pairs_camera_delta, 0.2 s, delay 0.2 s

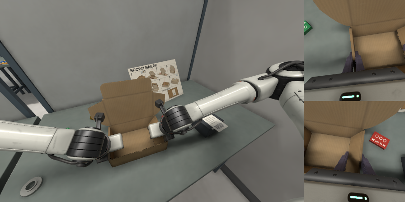R 28 167 511, -17 45 87, 95 -18 28, 47. L -182 213 456, -15 45 88, 95 -19 25, 9. Base. Camera 1278, 0 -81 -59

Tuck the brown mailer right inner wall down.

R: position x=+1 y=+2 z=+2 rotation rx=+0.3 ry=+0.7 rz=-0.7 grip=-1 | L: position x=+0 y=+0 z=+0 rotation rx=+0.0 ry=+0.0 rz=-0.1 grip=-2 | base forward=+0 left=+0 turn_left=+0.0
